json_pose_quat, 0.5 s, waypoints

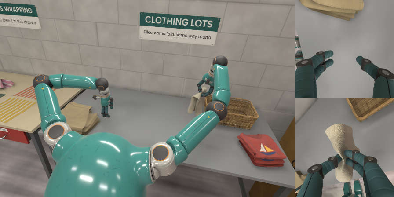R 629 -397 304, 21 20 -96, -42 -87 -27, 3, tips 0 -14 146, 12 6 146, -12 7 146. L 469 174 157, 25 0 -97, 97 0 25, 54, tips 0 36 145, 12 -35 147, -12 -35 147. Base. Camera -377 -259 828, 84 18 -52, 23 -97 4
{"right": {"position": [0.629, -0.397, 0.304], "rotation": [0.120, -0.963, 0.230, -0.079], "gripper": 0.003, "thumb": [0.000, -0.014, 0.146], "index": [0.012, 0.006, 0.146], "middle": [-0.012, 0.007, 0.146]}, "left": {"position": [0.469, 0.174, 0.157], "rotation": [0.090, 0.701, 0.702, 0.092], "gripper": 0.054, "thumb": [0.000, 0.036, 0.145], "index": [0.012, -0.035, 0.147], "middle": [-0.012, -0.035, 0.147]}, "base": [0.000, 0.000, 0.000]}

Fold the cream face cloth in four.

{"right": {"rotation": [0.120, -0.962, 0.231, -0.079], "gripper": 0.000, "thumb": [0.000, 0.013, 0.130], "index": [0.012, -0.012, 0.136], "middle": [-0.012, -0.012, 0.136]}}
